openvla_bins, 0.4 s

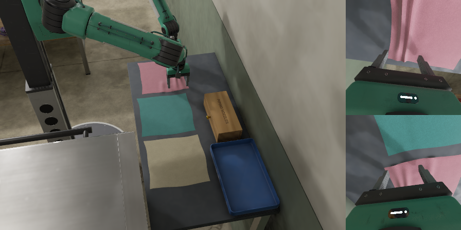R 26 -158 1788, 0 66 75, -99 13 -11, 84. L -10 -307 1919, 2 65 76, -99 13 -9, 84. Base. Camera 2126, 0 -66 -75

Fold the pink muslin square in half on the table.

94 128 123 129 128 129 121 98 129 124 128 129 127 122 128 128 128
